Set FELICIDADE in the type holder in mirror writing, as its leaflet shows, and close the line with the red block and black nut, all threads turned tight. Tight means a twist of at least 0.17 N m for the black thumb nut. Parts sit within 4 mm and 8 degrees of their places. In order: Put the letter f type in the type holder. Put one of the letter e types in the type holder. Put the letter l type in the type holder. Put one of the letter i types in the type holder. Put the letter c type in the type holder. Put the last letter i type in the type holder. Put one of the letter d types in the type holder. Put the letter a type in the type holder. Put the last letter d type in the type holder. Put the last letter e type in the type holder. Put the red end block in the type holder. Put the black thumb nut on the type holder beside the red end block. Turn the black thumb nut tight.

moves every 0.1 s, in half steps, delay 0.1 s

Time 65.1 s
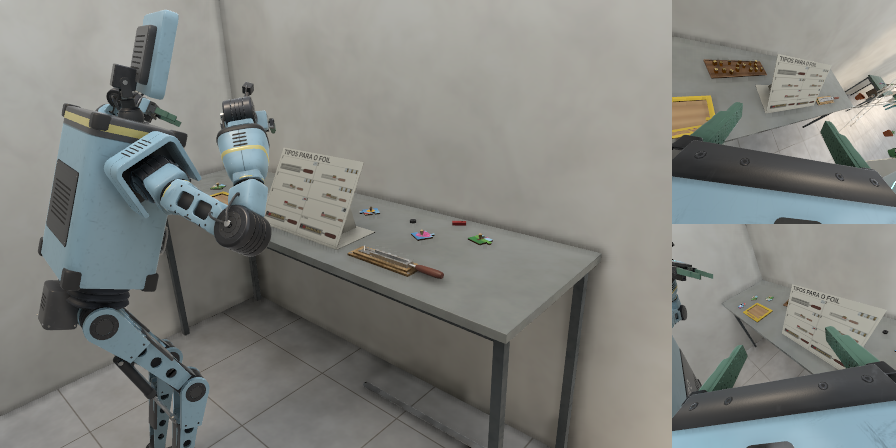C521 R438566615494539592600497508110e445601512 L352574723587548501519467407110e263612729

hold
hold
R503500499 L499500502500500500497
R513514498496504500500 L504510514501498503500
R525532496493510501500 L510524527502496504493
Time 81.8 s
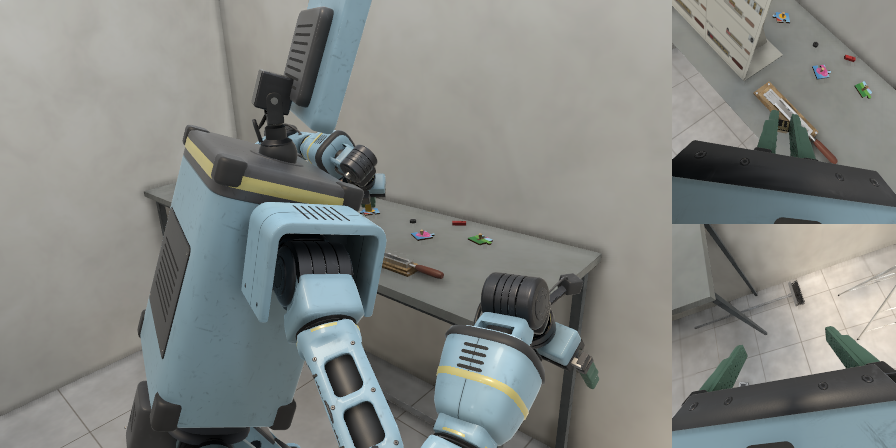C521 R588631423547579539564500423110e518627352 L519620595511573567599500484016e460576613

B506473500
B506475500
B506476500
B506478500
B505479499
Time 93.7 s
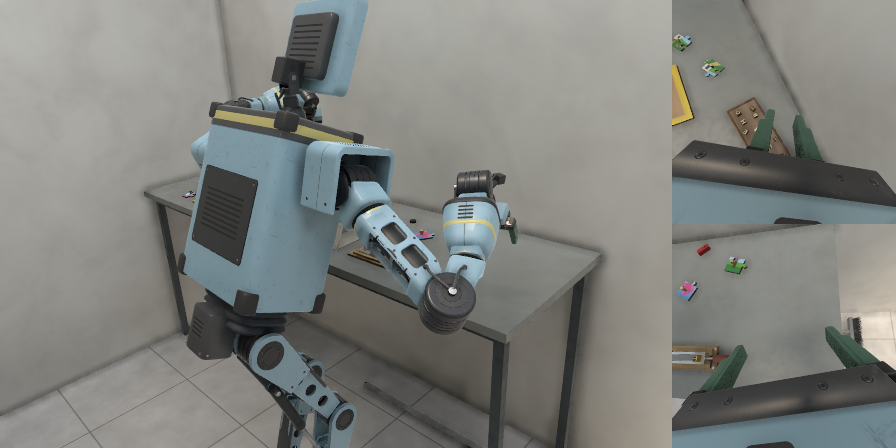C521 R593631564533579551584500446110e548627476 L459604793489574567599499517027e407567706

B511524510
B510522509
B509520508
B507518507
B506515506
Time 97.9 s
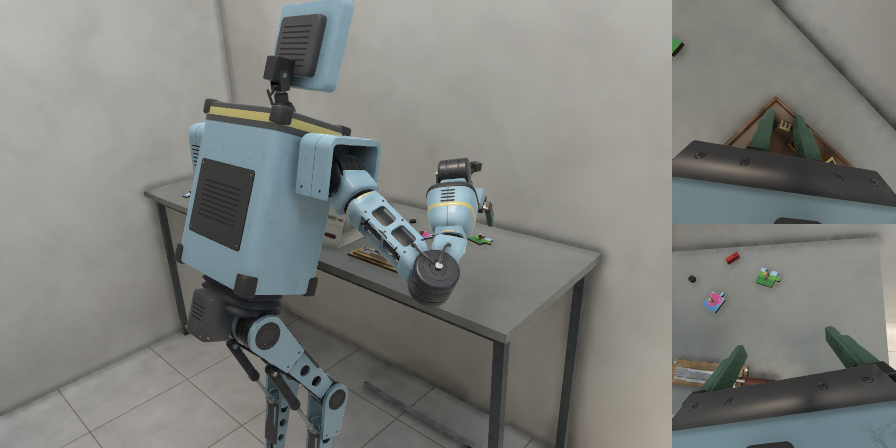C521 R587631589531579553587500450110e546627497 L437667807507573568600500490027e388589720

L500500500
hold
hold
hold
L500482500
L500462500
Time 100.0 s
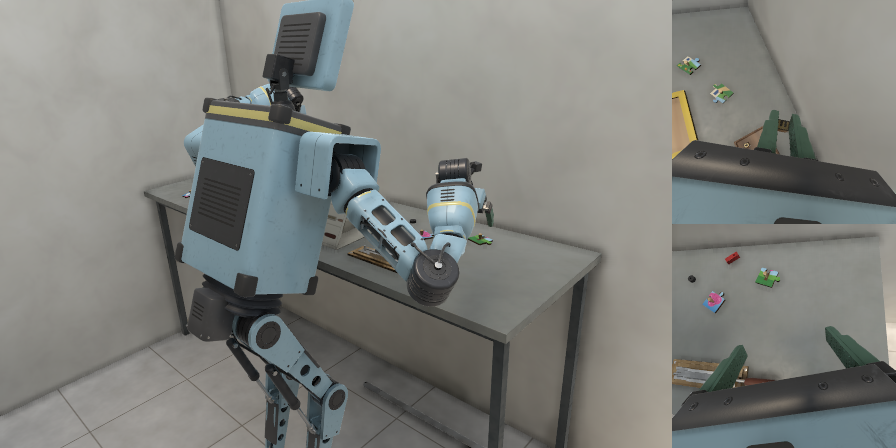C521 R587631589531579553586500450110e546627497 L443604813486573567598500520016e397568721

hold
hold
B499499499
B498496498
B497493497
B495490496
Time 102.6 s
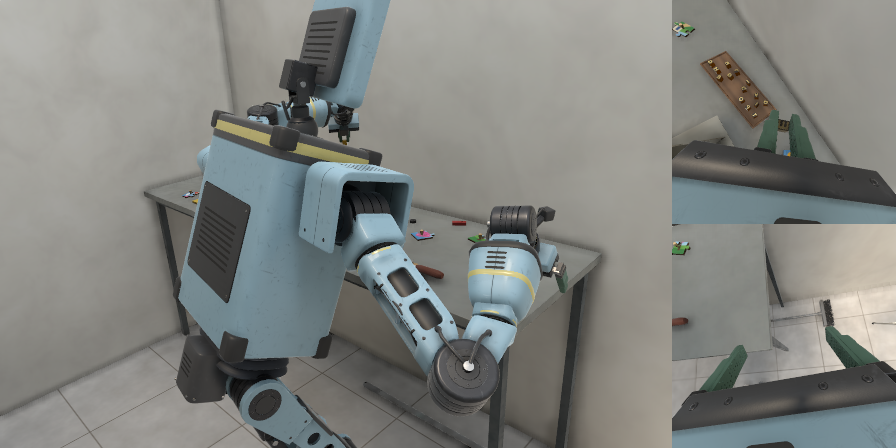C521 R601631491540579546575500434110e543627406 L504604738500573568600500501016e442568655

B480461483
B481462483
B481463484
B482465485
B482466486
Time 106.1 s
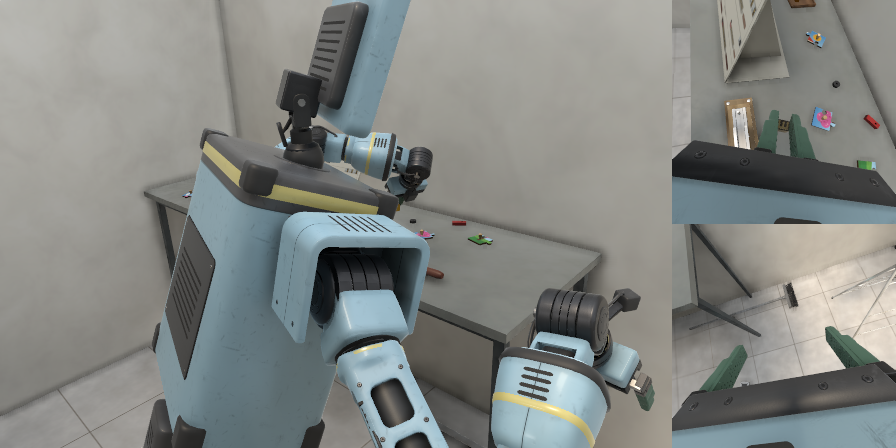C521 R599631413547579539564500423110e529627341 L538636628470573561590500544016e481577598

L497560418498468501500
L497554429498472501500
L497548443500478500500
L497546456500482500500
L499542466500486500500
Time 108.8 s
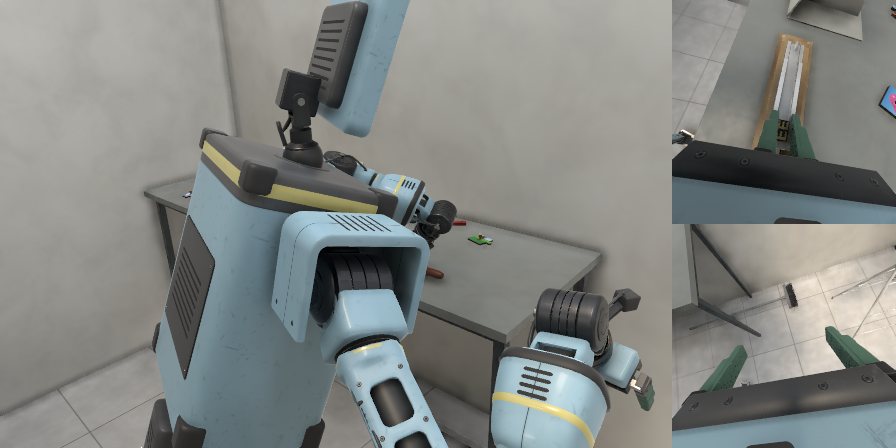C521 R599631413547579539564500423110e529627341 L538665604452573548571500571018e495592591

L500500500500500500500
hold
L500494500
L499478502
L496458507
L490434520499498498500
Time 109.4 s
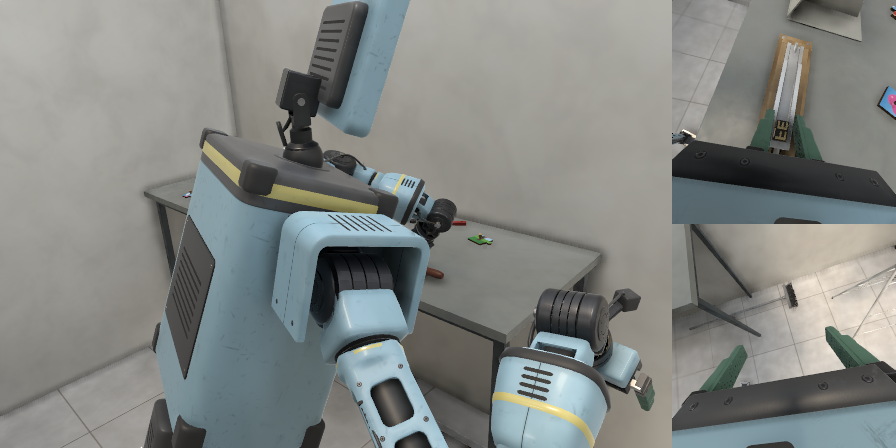C521 R599631413547579539564500423110e529627341 L538662605452573548571500570027e494590592

L483418533499496498500e470442521
L478412544497496497500e466426520
L473414553497496497500e462436519
L472416559497494497500
L469418560497494497497
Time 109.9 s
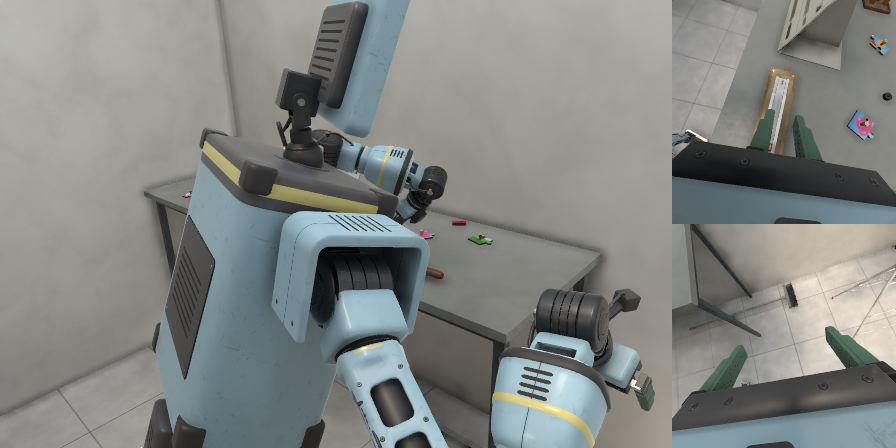C521 R599631413547579539564500423110e529627341 L532640616453576545569500573027e484575597

L471418561497494497500e462452508
L472418559497494497500e465454505
L472416559497494497500e468460504
L469420560497494497500
L470418558497494495500
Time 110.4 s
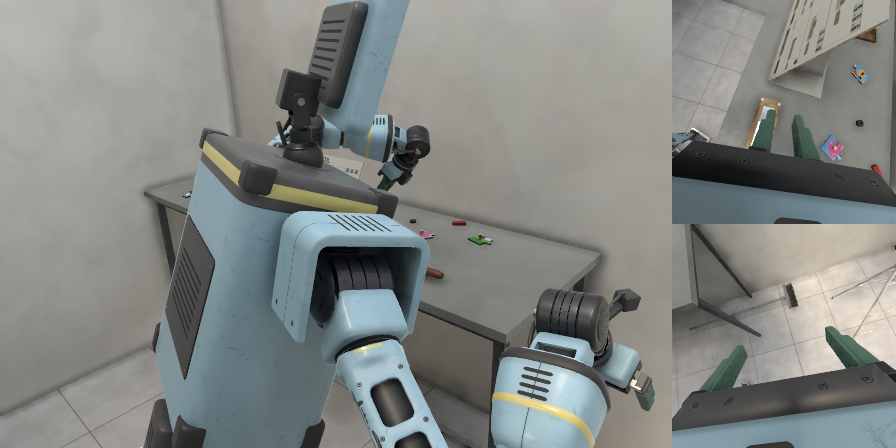C521 R599632413547579539564500423110e529627341 L525618632453579540564500577024e474565599

L472418559497494495500
L472418559499494498500
L472418559499494498497
L472418559497494495500
L472420559497494495500
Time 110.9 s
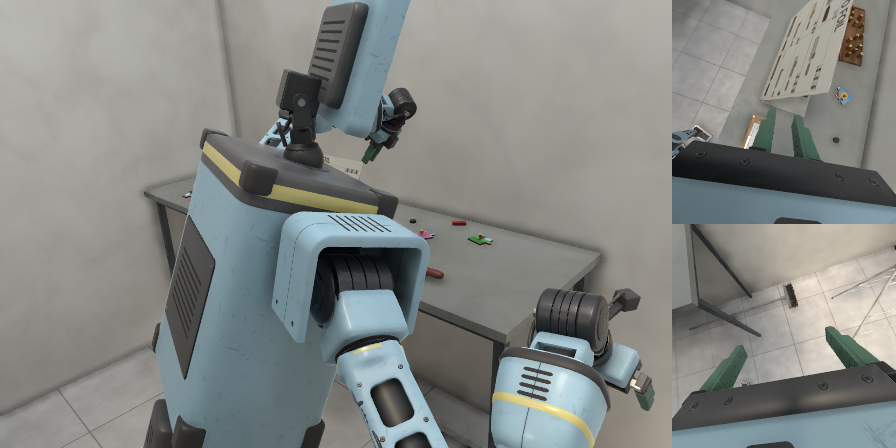C521 R599631413547579539564500423110e529627341 L517595648454582534560500580021e472558598

L472424557499496498500
L476430551499496498500
L483446539499496498500
L491466527
L496486514
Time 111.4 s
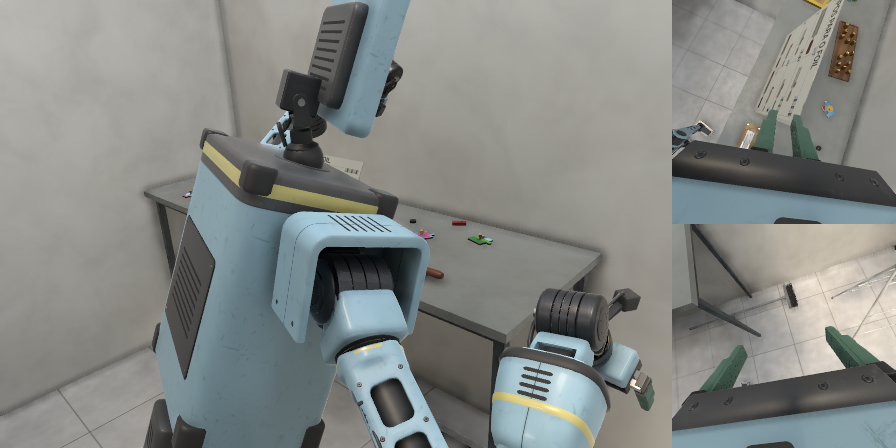C521 R599631413547579539564500423110e529627341 L510578660455584530556501583021e483553592

hold
hold
hold
B499502500
B497505499
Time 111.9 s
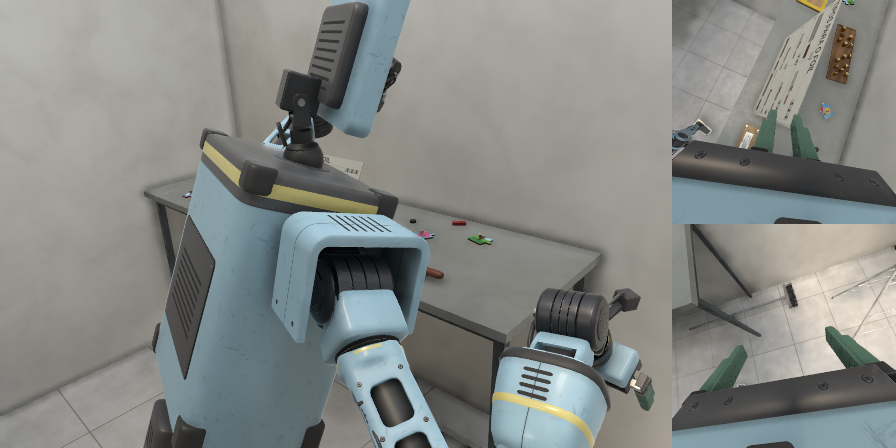C521 R599631413547579539564500423110e529627341 L510576662455584531556500583021e483553592

L499500502 B494508497
B492512496
B489516495
B486520493
B484524492
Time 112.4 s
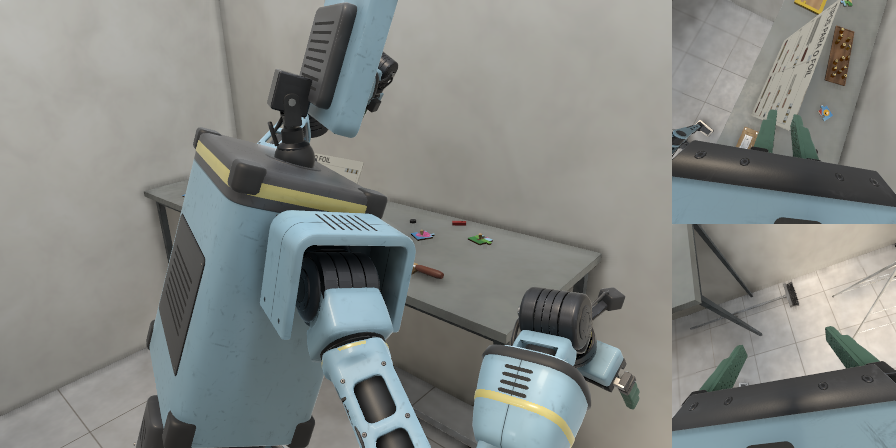C521 R592631415547579539563500423110e520627344 L507576665455584531557500582021e479553595

B482527491
B480530491
B478532490
B477534489
B476536488
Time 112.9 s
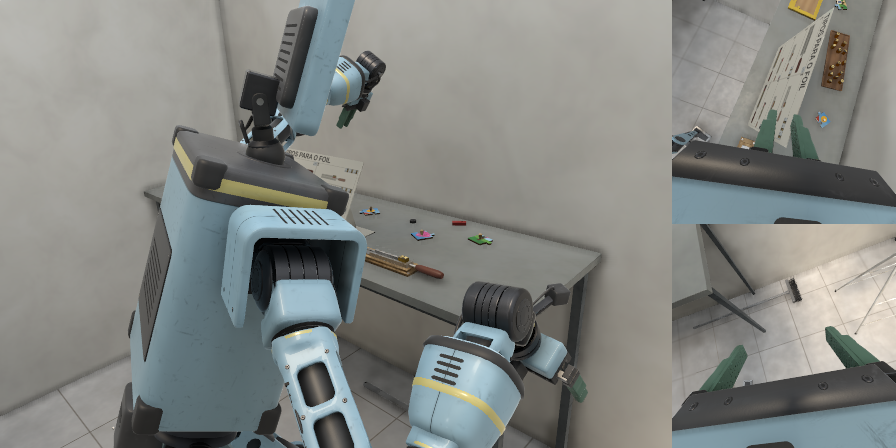C521 R574631421549579537561500420110e499627353 L497576673456584533560500580021e467553605

B475538488
B475539488
B475539487
L500500500 B474539487
B474539487
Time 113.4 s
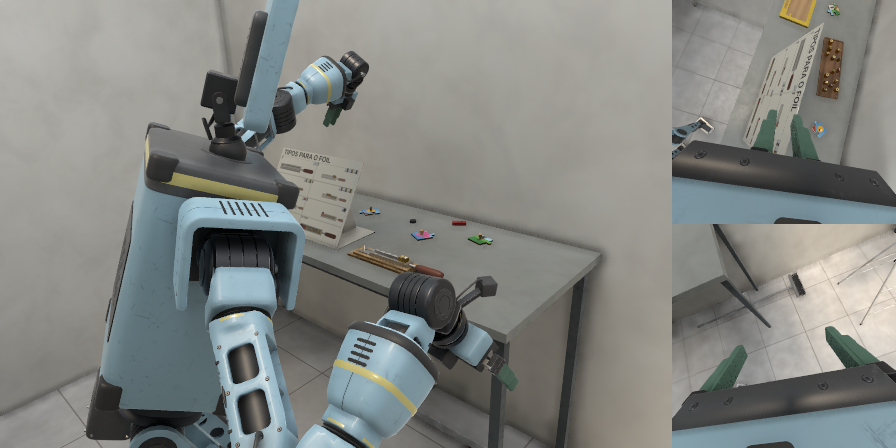C521 R552631429550579535557500418110e473627365 L487576685458584535564500577021e453553618

B474538488
B475537488
B476535489
B478533489
B480531490
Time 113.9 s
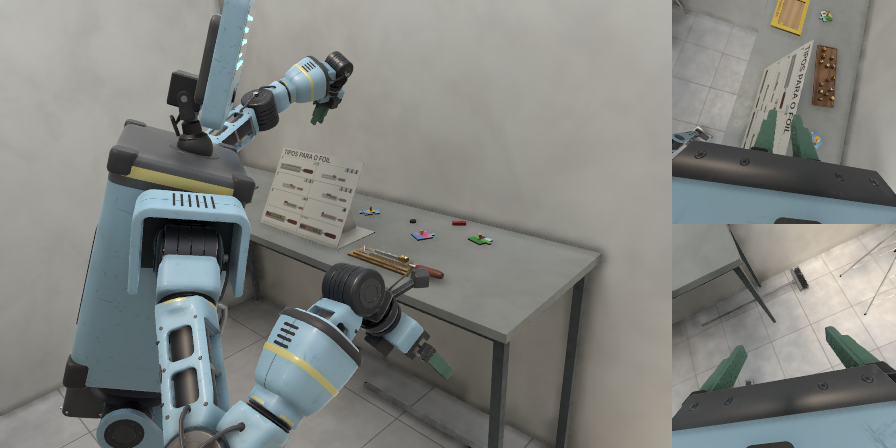C521 R530631437552579533553500415110e449627377 L476576696459584537567500574021e440553631

B481528491
B483525492
B485522493
B488518494
B491514495
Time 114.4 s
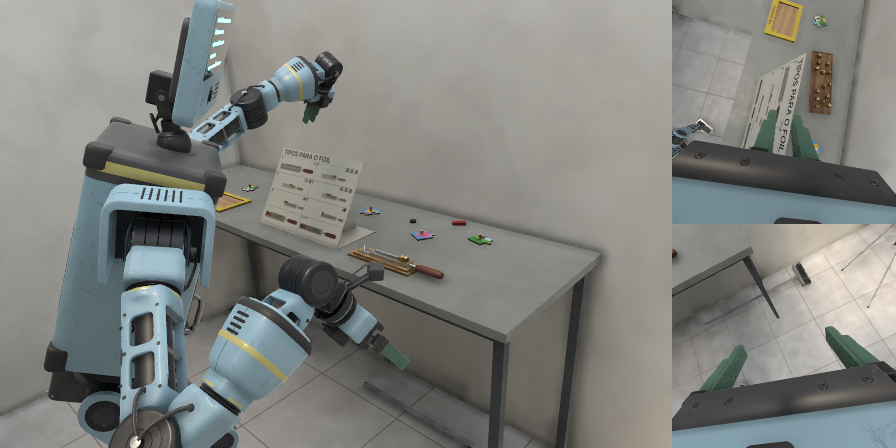C521 R515631444553579531550500414110e433627385 L469576704461584538569500572021e431553640

B493510497
B496506498
hold
B500502499
B499504499
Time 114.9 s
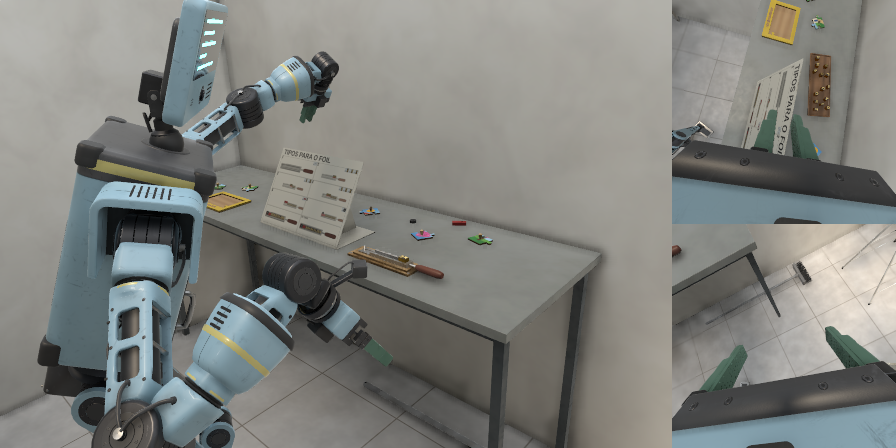C521 R511631446553579530550500413110e430627387 L468576706461584538570500571021e430553642

B499508498
B499512498
B499515497
B498517496
B498520495
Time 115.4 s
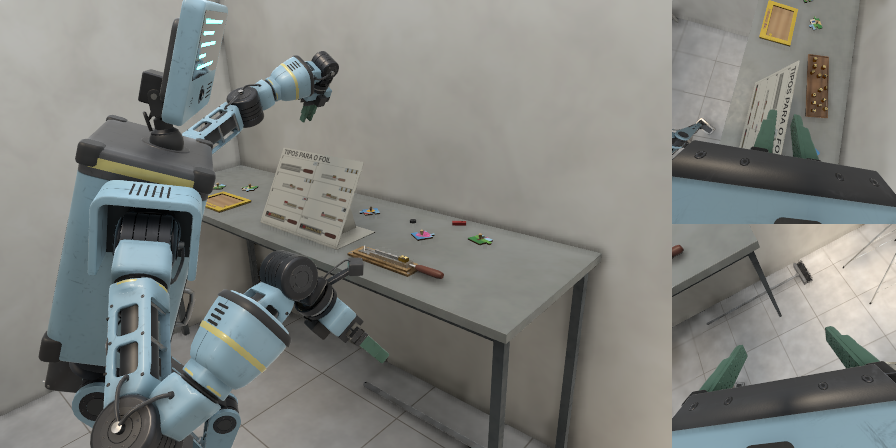C521 R509631450553579530549500413110e426627393 L468576711461584539571500571021e429553648

B498522495
B498525494
B498527494
B498530493
B498532493
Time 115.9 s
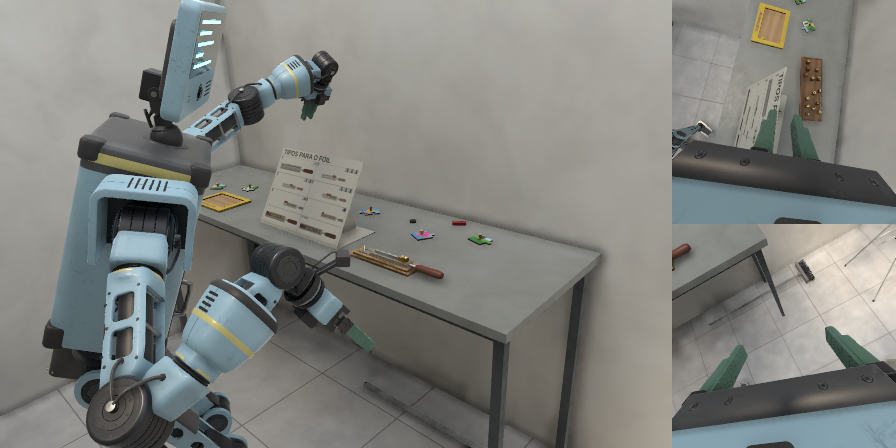C521 R503631460554579529547500412110e419627405 L467576721462584539572500569021e427553660

B497534492
B497535492
B497537491
B497538491
B497539491
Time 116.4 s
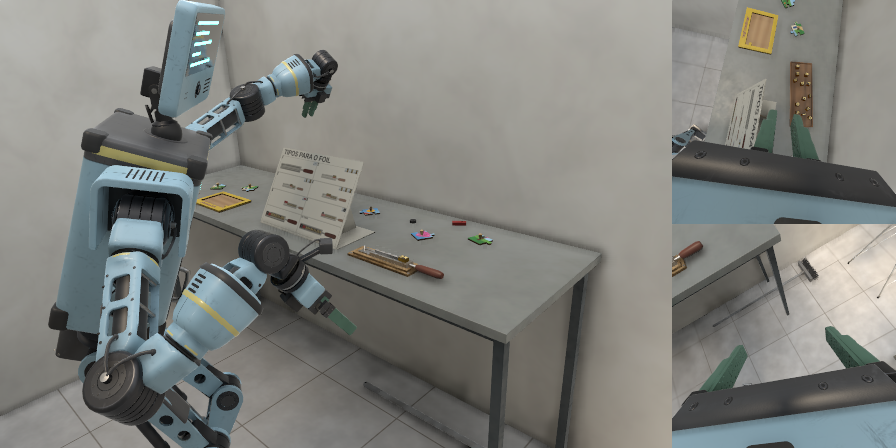C521 R495631474555579527544500410110e409627423 L468576737463584541574500567021e426553677

B497539491
B497540490
B497540490
B497540491
B497539491
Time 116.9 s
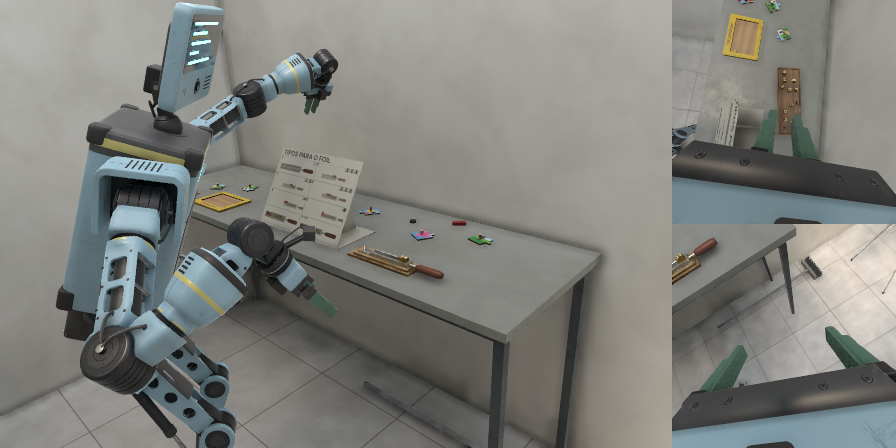C521 R487631491556579525541500409110e399627442 L469576754465584542577500564021e424553695

B497539491
B497539491
B497538491
B497536491
B497534492
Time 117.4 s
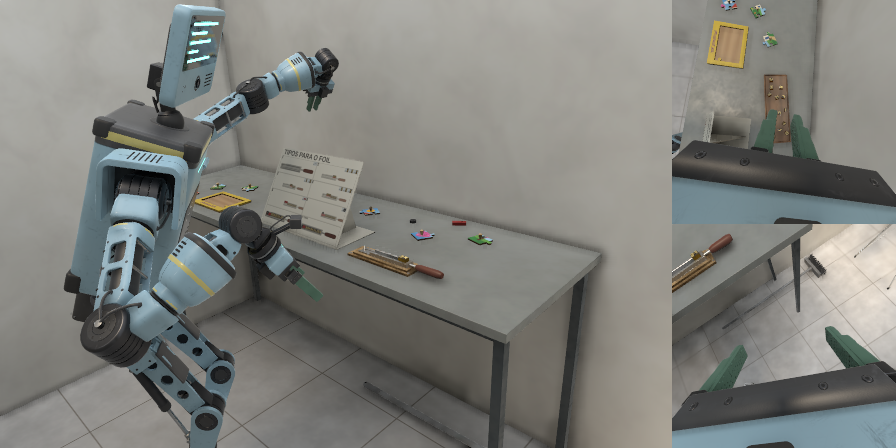C521 R479631507557579523538500407110e390627461 L470577771466584543579500562021e424553713

B497533493
B498531493
B498529493
B498526494
B498524494
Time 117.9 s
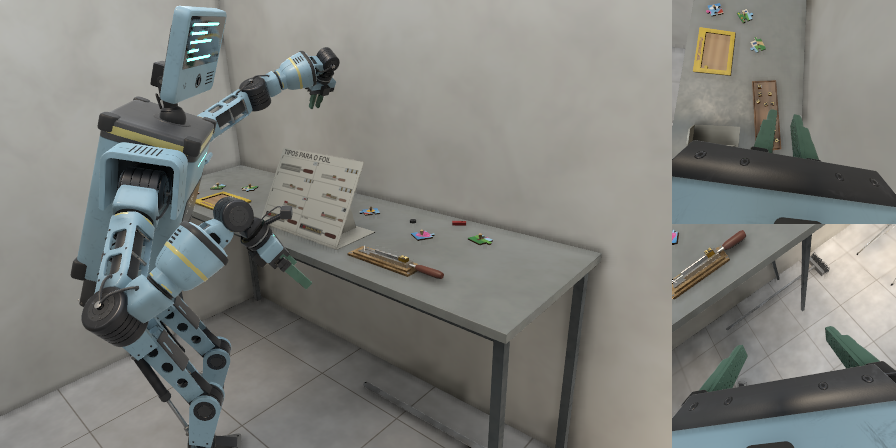C521 R474631521557579522535500406110e384627477 L472577785467584544580500560021e424553728

B498521495
B498518496
B499515497
B499513497
B499510497
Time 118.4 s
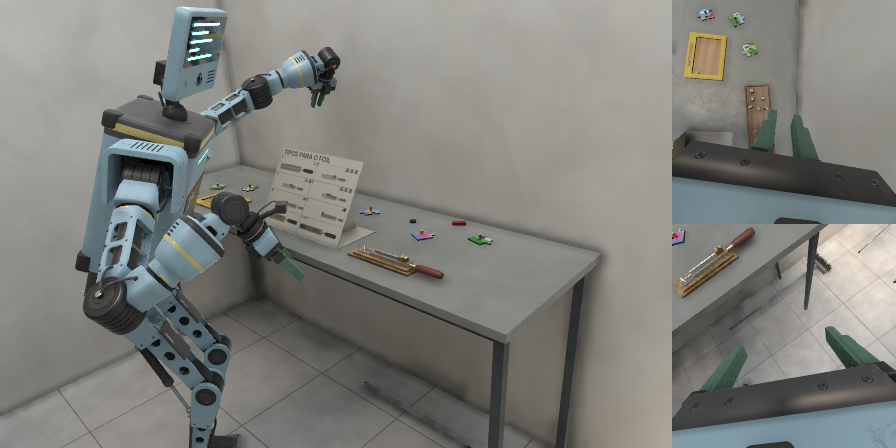C521 R470631529558579521534500406110e380627486 L472576793468584544581500558021e424553736

B499506498
B500503499
hold
hold
hold
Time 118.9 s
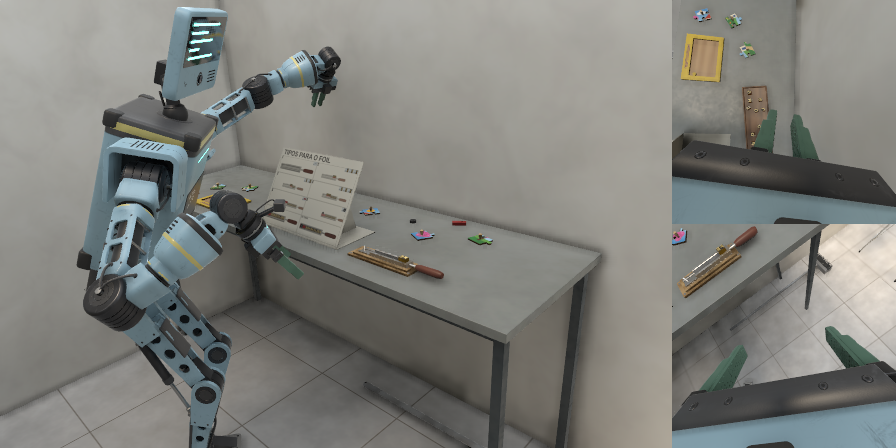C521 R470631530558579520533500406110e379627487 L473576794468584545582500558021e424553738

hold
L496516500
L492536499
L486562499500498500500
L482580500498498498500
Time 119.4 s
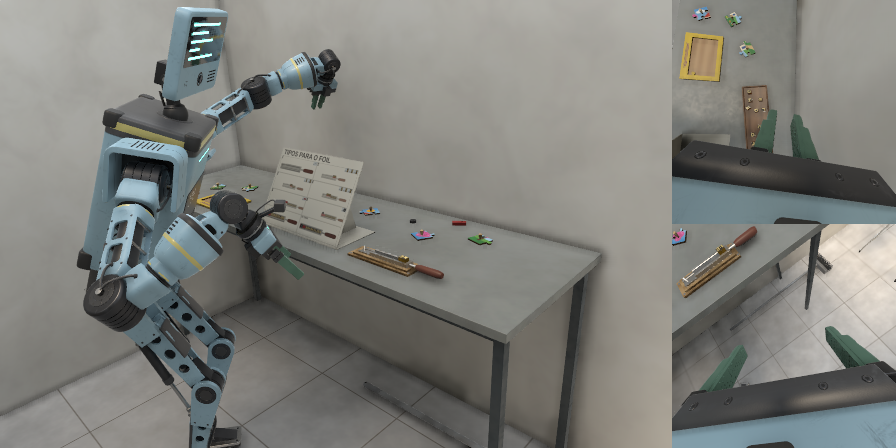C521 R470631530558579521534500406110e379627487 L472582794468584545582500558021e418555744

L478594498498498498500
L478598496498496498500
L478600496
L480600498498498498500
L478600498498498498500
